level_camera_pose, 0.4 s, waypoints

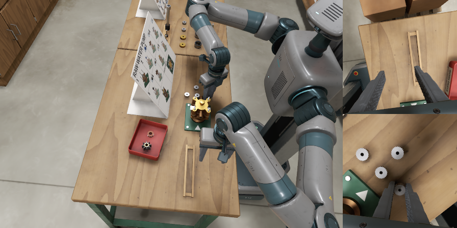R 234 928 733, 0 100 0, 83 0 55, 24. L 188 773 336, 0 100 0, -100 0 8, 67. Base. Camera 944, 5 83 55, 100 -6 0
R559732433500600500583500555024 L547693334500600500400500508067 B500500500

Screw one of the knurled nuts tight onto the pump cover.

R558720432500600500550500586000
